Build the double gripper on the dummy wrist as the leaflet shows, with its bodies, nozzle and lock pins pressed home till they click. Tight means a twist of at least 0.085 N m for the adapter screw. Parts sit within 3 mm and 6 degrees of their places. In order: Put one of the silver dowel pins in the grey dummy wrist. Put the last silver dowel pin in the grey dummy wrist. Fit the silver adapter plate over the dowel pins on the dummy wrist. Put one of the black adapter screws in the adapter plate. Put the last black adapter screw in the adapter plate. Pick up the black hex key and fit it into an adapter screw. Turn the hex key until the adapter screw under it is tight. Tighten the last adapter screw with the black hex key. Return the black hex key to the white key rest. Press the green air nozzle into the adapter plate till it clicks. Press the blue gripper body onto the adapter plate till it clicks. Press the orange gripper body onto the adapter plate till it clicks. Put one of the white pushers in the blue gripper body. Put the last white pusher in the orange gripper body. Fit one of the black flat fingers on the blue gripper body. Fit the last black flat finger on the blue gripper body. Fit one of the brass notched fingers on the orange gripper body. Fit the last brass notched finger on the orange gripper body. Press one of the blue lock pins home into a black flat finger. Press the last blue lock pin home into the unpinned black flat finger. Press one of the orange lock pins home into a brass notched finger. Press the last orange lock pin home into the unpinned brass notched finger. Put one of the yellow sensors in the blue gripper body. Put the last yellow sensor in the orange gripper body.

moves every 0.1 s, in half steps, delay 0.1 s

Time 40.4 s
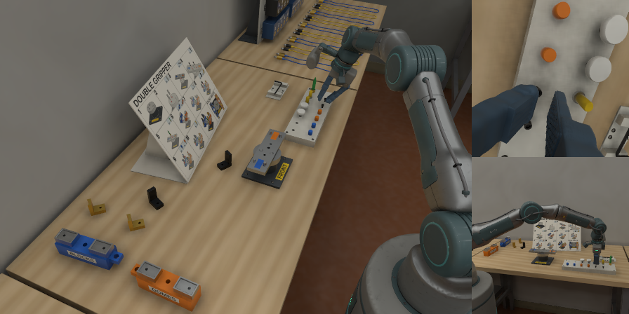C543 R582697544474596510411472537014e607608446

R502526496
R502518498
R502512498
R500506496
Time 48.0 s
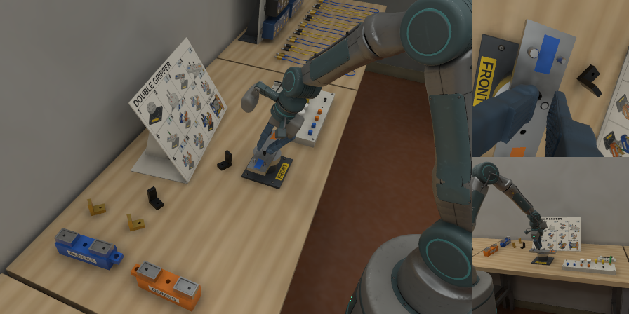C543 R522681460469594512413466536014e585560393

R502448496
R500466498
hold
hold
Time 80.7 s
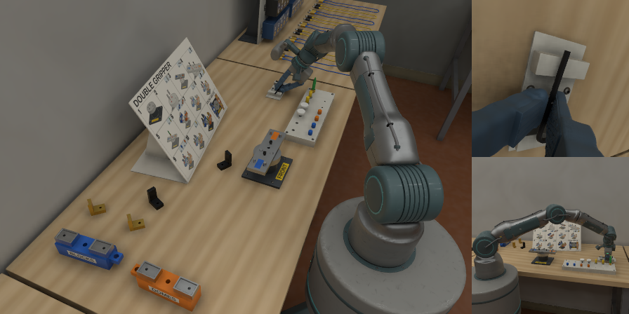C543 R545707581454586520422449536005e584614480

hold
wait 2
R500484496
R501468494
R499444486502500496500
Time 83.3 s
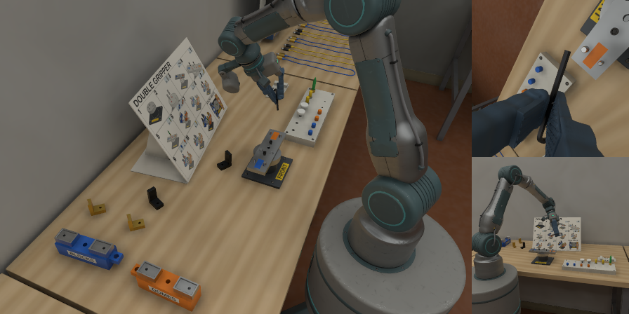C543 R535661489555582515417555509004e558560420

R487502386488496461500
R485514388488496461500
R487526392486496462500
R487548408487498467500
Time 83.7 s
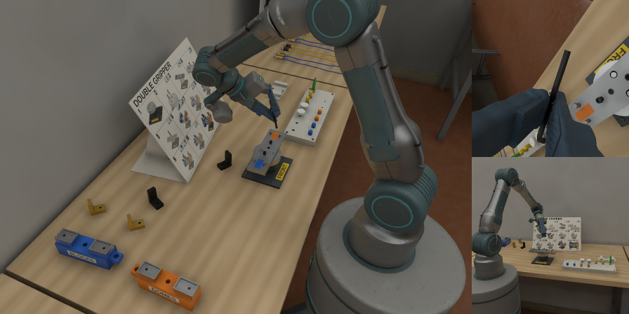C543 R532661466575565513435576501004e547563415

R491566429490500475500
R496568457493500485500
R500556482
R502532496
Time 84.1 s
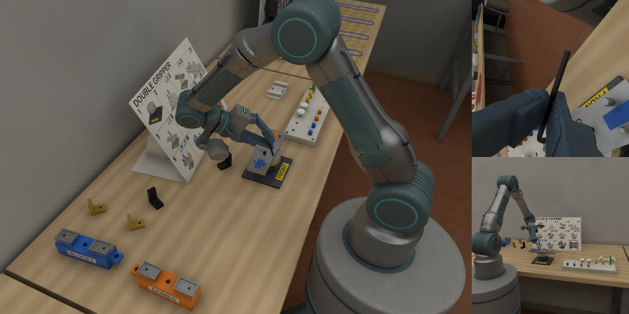C543 R530673451586550511451587494004e533572415

hold
hold
R502498498
hold
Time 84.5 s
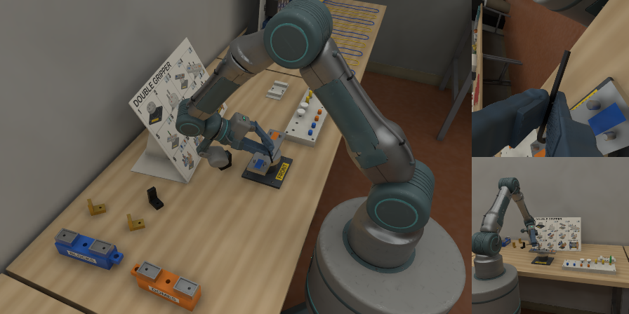C543 R530677450586550510450586494004e531574416

hold
R502500502
hold
hold
hold
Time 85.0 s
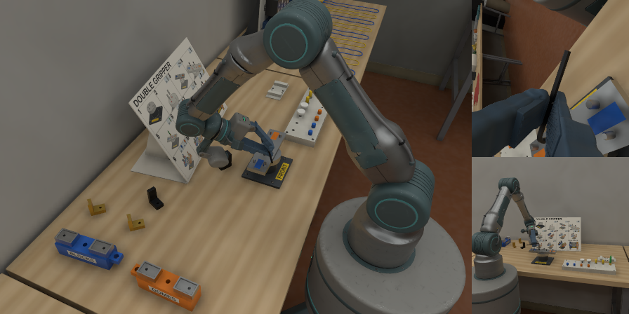C543 R530678451586550510450586494004e531574416

R502504498
R502508500500502498500
R502510500
R502506500500500500500
R502506498
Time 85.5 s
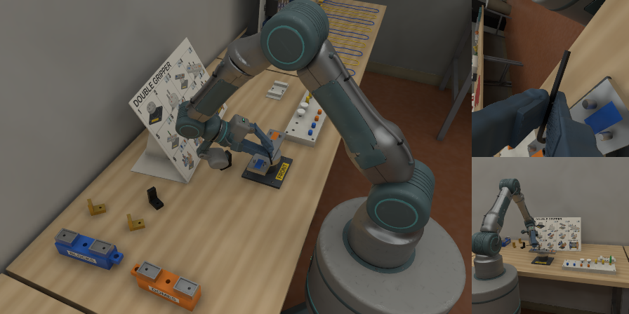C543 R530680451586549509451587494004e529576417

R502506498
hold
hold
hold
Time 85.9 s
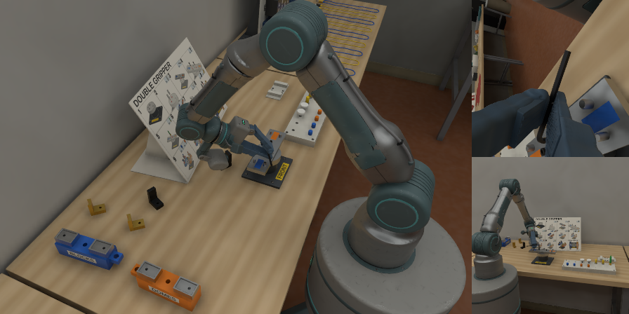C543 R530680451586549510451587495004e529576417

R502498500
R504492500
R504492498
hold
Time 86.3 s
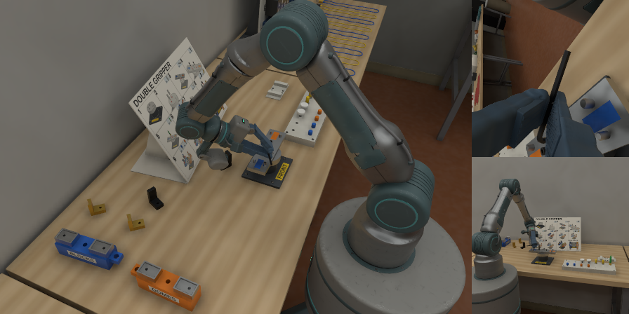C543 R530679451586550510451587494004e530576417

R502496498
hold
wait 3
R502498500500500498500
R502500500
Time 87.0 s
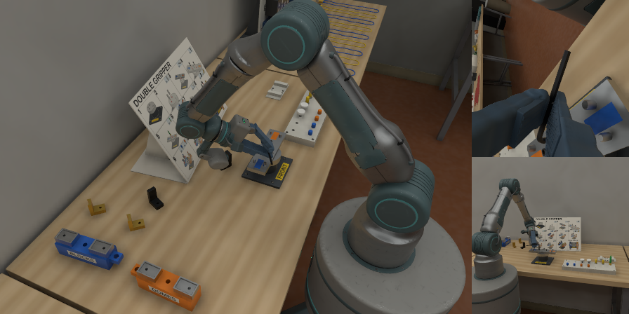C543 R530679451586549510451587494004e530575417

R500504500
R502504498
R502504498
hold
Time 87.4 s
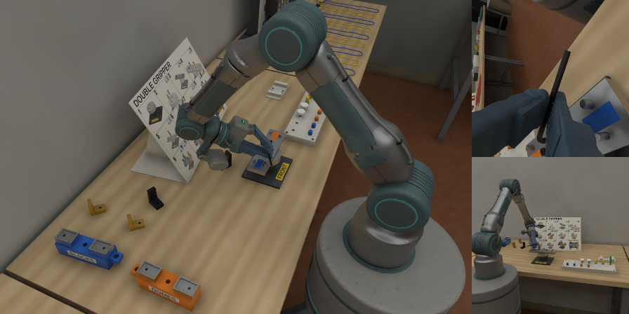C543 R530680451587549510452587494004e529576417

hold
R502496500
R502492500
R504492500500500498500
R504494498500500496500
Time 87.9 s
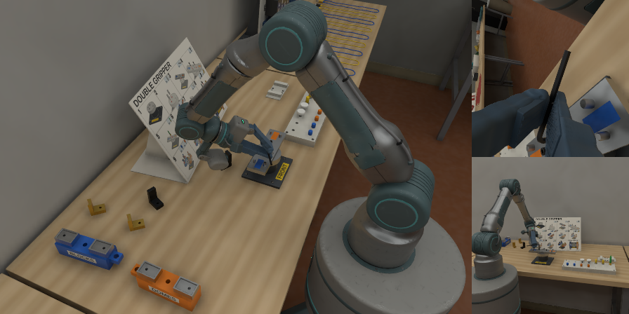C543 R529679451587549510452587494004e529576417

R504500498500500496500
R502504498
R502504500
R502502500
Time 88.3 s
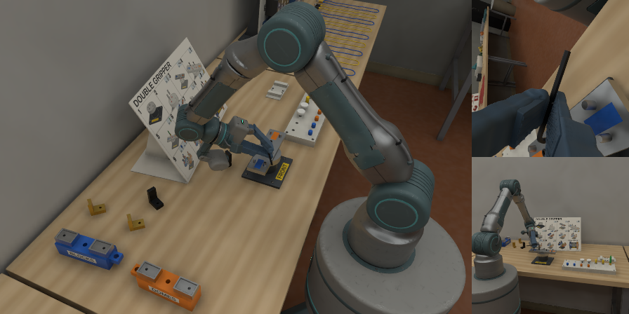C543 R530680451588547510454588495004e528577417

hold
hold
R502496500
R502492500
hold
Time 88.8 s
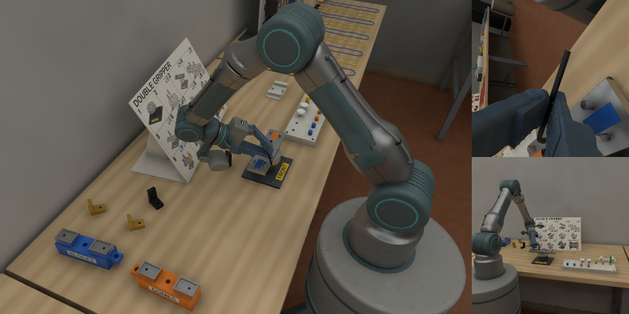C543 R530680451588547510454588495004e528577417

hold
hold
hold
R500498498499500506500
R500498498499500510500
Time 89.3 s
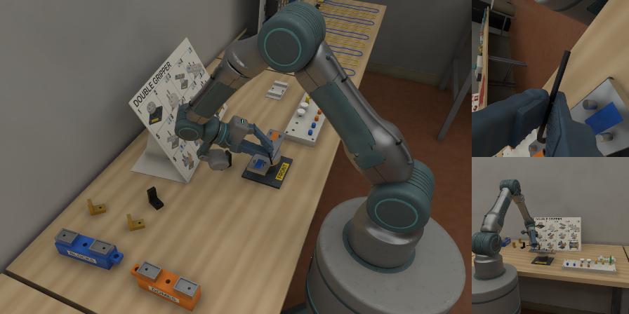C543 R530679451588547510453588494004e529576417

R500500498499500508500
R502504500
R500504500
R502504500
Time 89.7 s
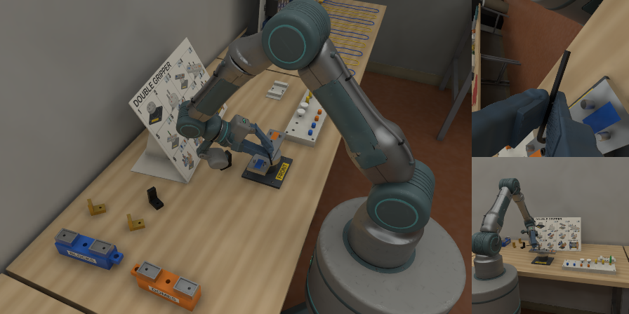C543 R530680451586551510450586494004e530575417

hold
hold
R502496500
R502492500
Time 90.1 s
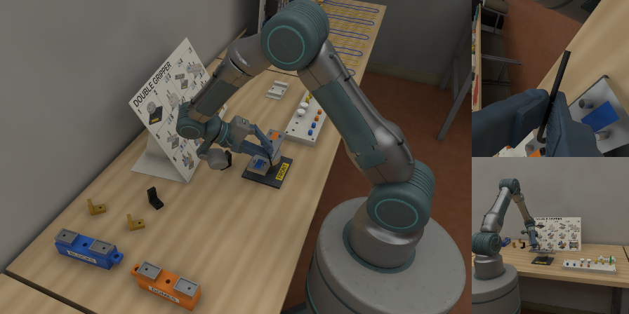C543 R529680451586551510450586495004e530575417

R504492500498500498500
R504494502500500496500
R502500502500500496500
R502502500
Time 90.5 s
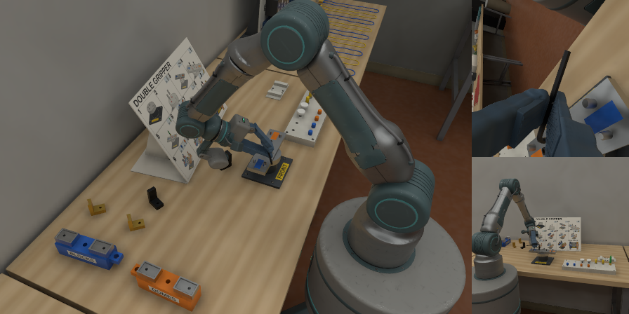C543 R530679451586549510451587494004e530575417

R502504498
R502504498
R502502498
hold
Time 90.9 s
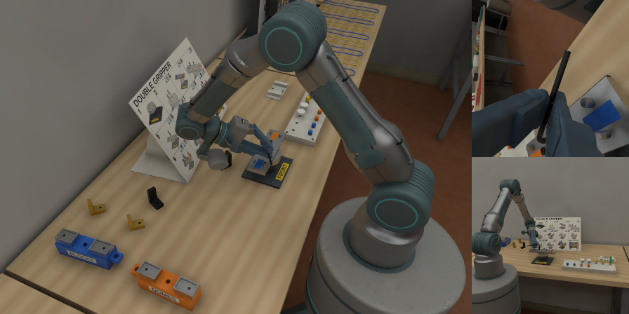C543 R530680451587549510452587495004e529576417

hold
R502496498
R502492498
hold
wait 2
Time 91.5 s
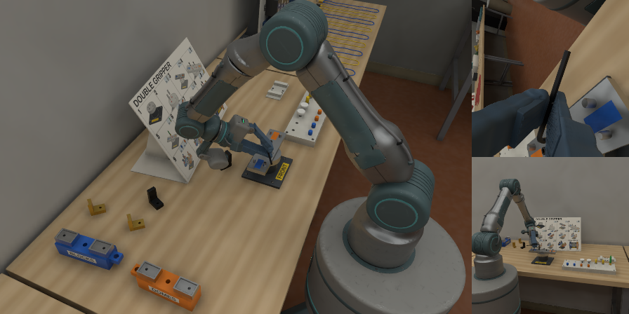C543 R530679451587549510451587494004e529576417

R502498498
R502498496
R503500494
R502502496
R502504500
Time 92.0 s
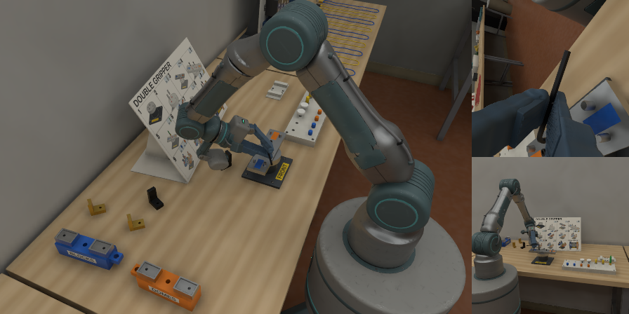C543 R530680450587549510452587494004e529576417

hold
R502502500
R502502500500500500500
hold
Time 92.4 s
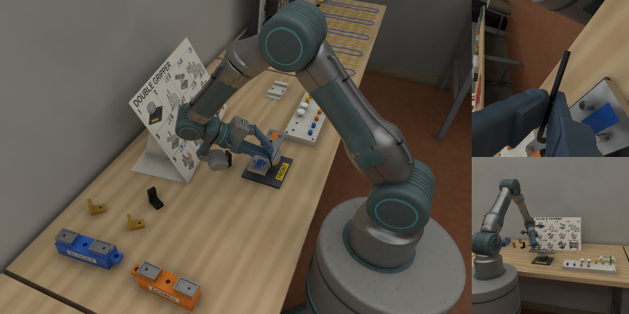C543 R530680450587549510452587494004e529576417

hold
R504496500
R504492500
R504492502500500496500
R504494502501500492500
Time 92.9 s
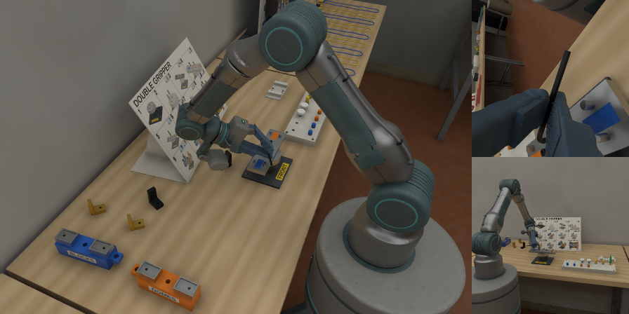C543 R530679450587549510452587494004e529576417

R502500502
R502502500
R504502498
R504502498
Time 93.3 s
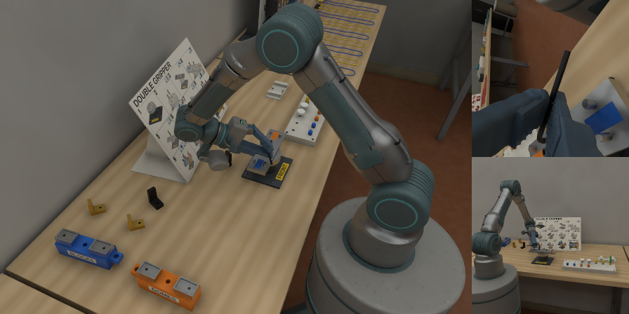C543 R530679451589545510455589494004e528578417

hold
hold
R502496500
R502492500
hold
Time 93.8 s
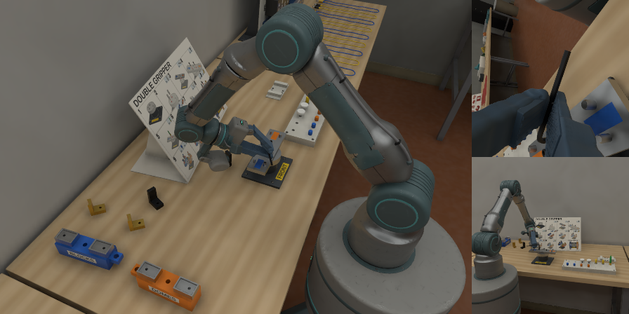C543 R530680451589545510455589495004e528578417

hold
hold
R502498496
R503498494
R502500496
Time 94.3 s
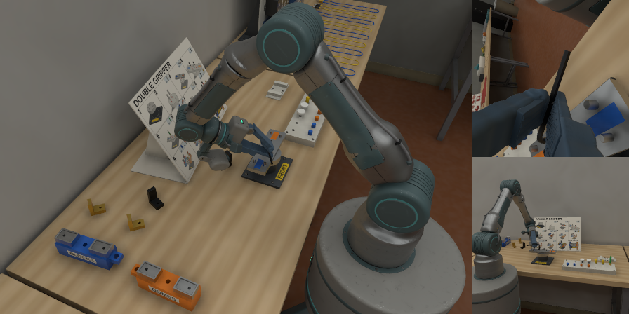C543 R530679451589545510455589494004e528577417

R502502498
R502504500
hold
R502502498
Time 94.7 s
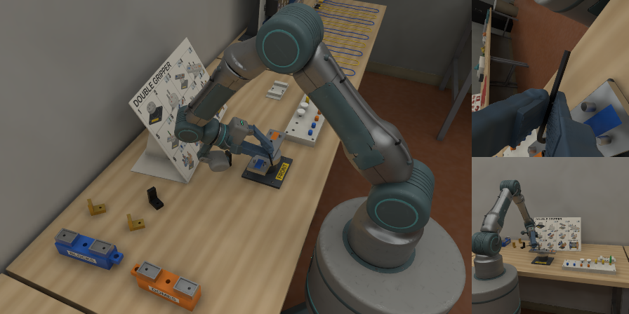C543 R530680450589545510455589494004e528577417

hold
hold
R502496500
R502492500
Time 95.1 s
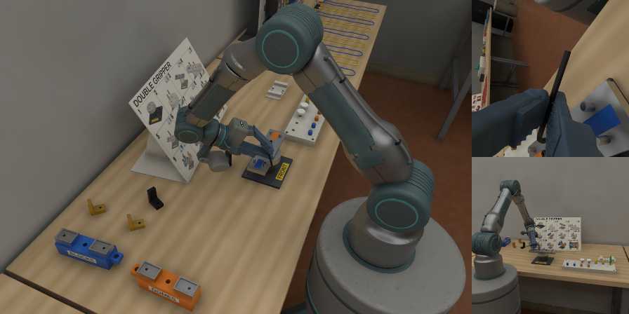C543 R530680450589545510455589495004e528578417

R500492500499500506500
R498496500499500512500
R500500498499500510500
R502504500
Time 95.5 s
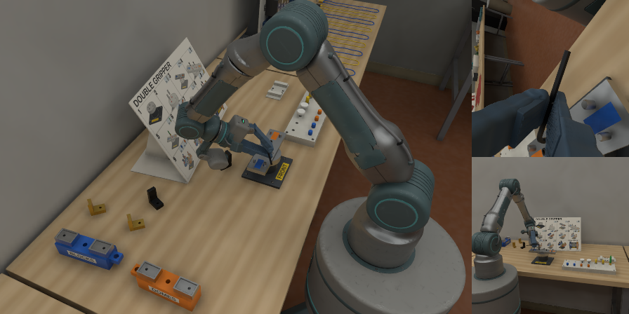C543 R529679450586550510450587494004e530576417

R502504500
R500504500
hold
hold
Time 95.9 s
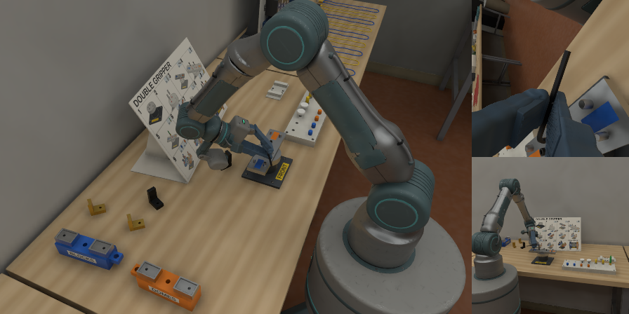C543 R529680450586550510450587495004e530575417

R502496500
R502492500
hold
hold
R502496498
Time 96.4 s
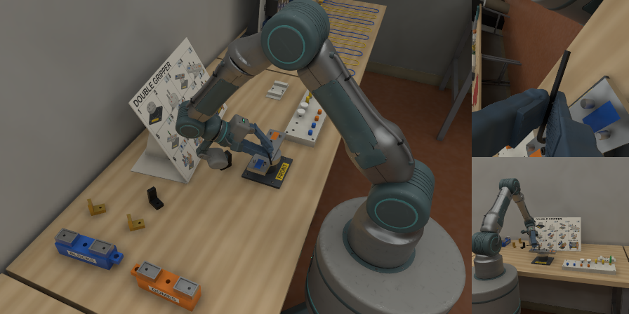C543 R529679451586550510450586494004e530575417

hold
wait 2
R502498502500500502500
R502500504
R502502502500500502500
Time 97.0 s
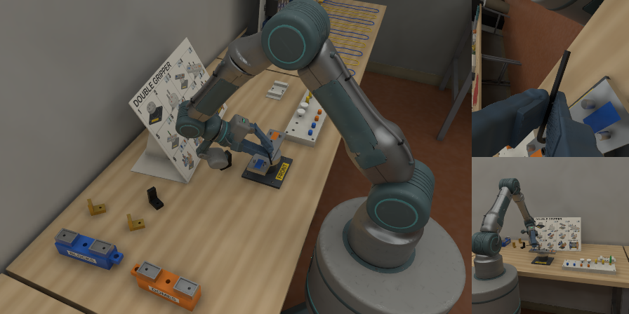C543 R529679451586551510450586494004e530575416

R502504500
R502504498
hold
R502502500
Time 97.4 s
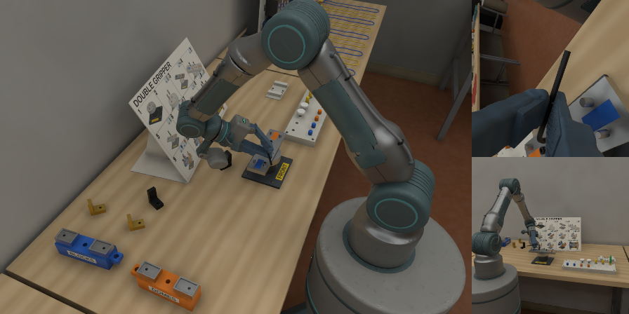C543 R529680451585551510449586494004e530575417

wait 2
R502496500
R502492500
R504492498500500496500
R504494498501500492500
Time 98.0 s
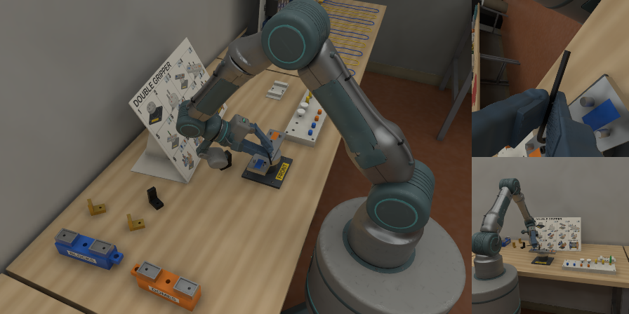C543 R529679451585551510449586494004e530575417

R504500498
R502504500
R504504498
R502502498
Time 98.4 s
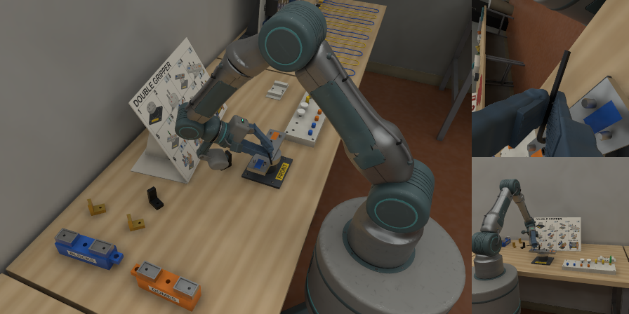C543 R530680451587548510452588494004e529576417

R502502498
hold
hold
R502496500
R502492500
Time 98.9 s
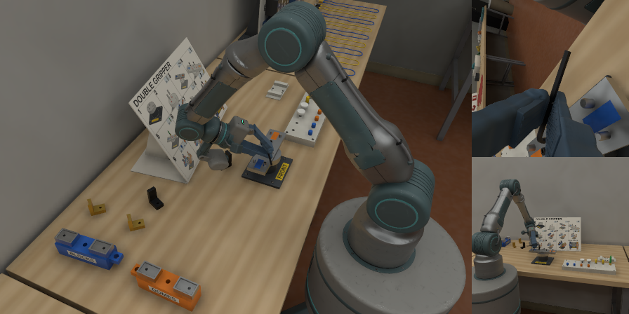C543 R530680451587548510452588495004e529577417

hold
hold
hold
hold
R504496498501500494500
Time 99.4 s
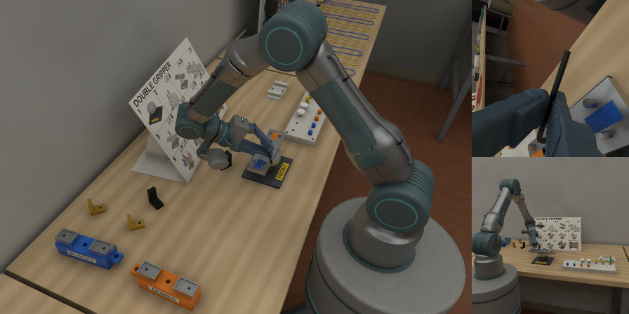C543 R530679451587548510452588494004e529576417

R504496496501500490500
R504500496
R502502498
R504502500
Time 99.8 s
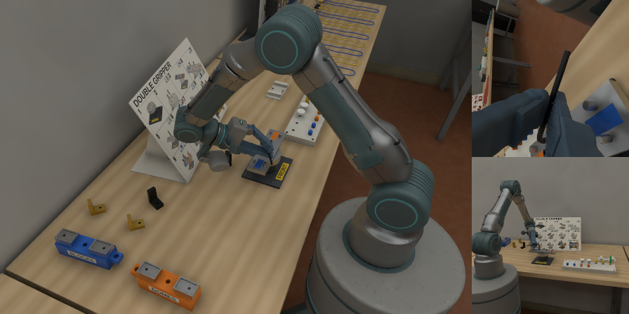C543 R530679451589544510456590494004e527578417

R502502500
R502502500
hold
hold
R502496498
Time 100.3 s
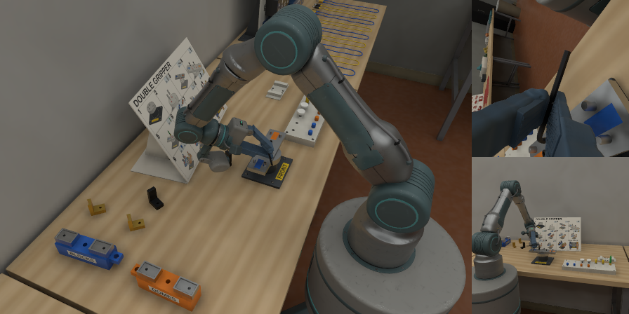C543 R530680451589544510456590495004e527578418

R502492498500500502500
R500494498499500512500
R496498498498500520500
R498500498498500516500
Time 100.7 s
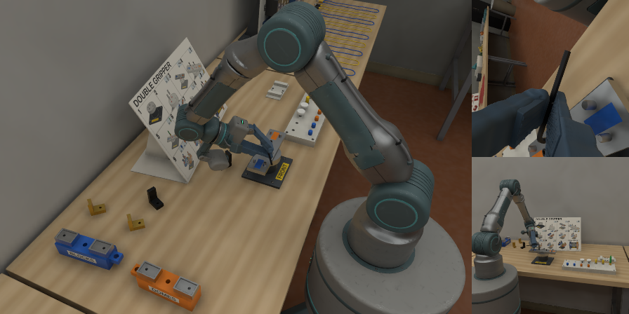C543 R530679450586551510450586494004e530575416

R500502500
R500504500
R502504500
hold
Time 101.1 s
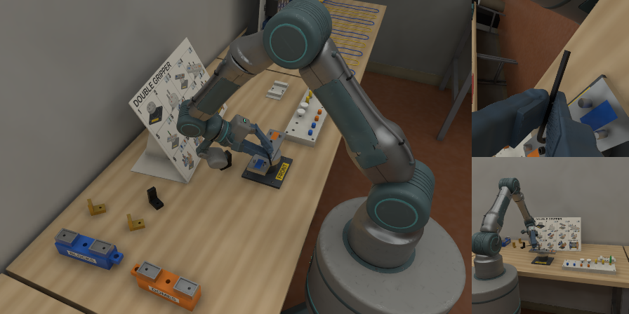C543 R529680450584553510448585494004e531574416

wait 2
R502500500
R502502500
hold
R502502500
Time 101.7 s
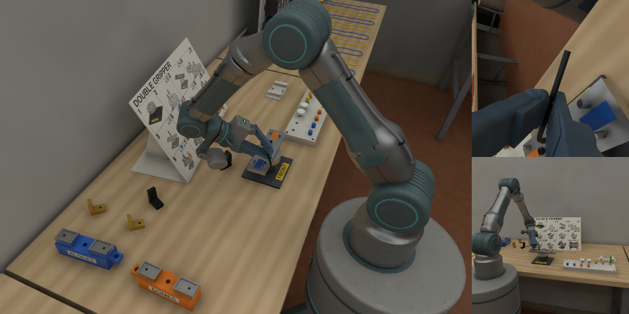C543 R529680450584553510448585494004e531575416

hold
hold
R498498498500516498500
R494498497500530498500
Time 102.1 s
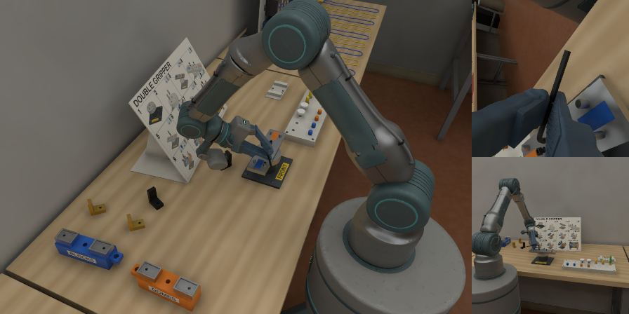C543 R529681450584553509448585494004e530575416

R492498497500538498500
R492498497500538500500
R492498499500538500500
R492498499500536500500
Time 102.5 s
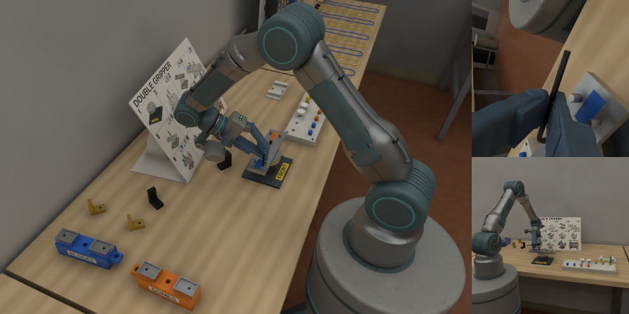C543 R527681449584552485449586508004e529579423

R496498500502522500500
R500498500502508500500
hold
hold
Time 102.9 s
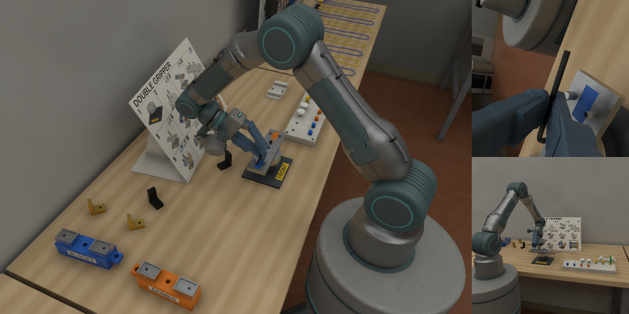C543 R525681449582552474450586515004e530581428

R504498500500500500516
hold
hold
hold
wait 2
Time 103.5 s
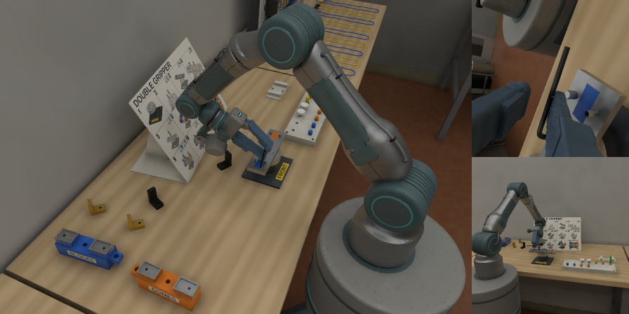C543 R526681450582552474450586515022e530581428

R500500498
R500502498
R498504500
R498506500
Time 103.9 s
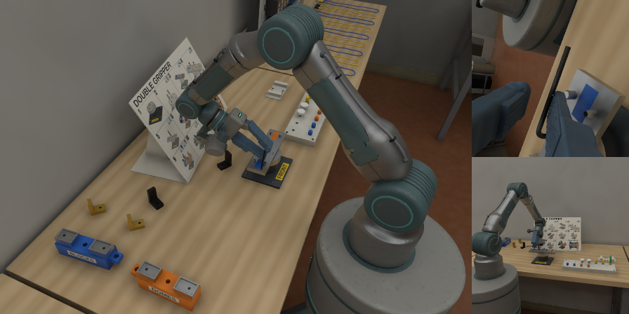C543 R526681450582552474451586515022e530582428

R496504502
R494500501
R488494503
R481488504
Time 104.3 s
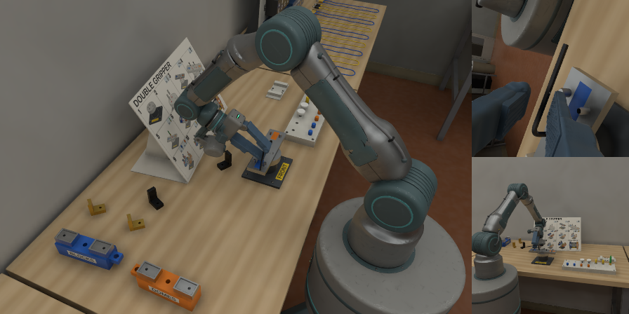C543 R524682450582552474451586515022e528583429

R477482506
R473478507
R479480508
R490488503
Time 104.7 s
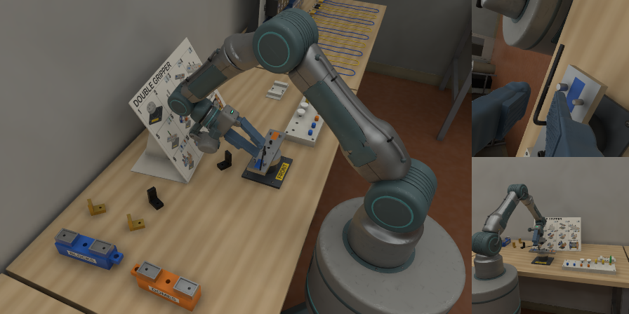C543 R519679451582552474450586515022e527584428

R500496500
hold
hold
R494490501502500500540
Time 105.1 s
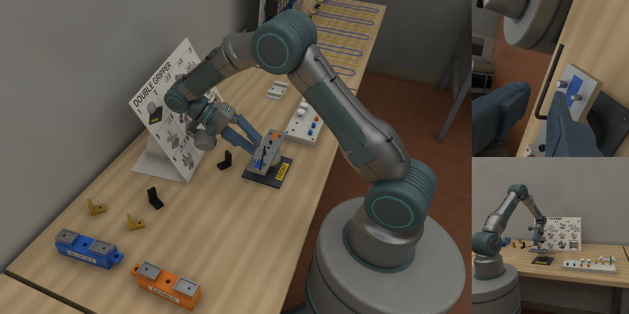C543 R518678452582552474450586515022e527584428

R488478503502500502540
R488464501507500515540
R494458497513502531540
R511464489519504550500
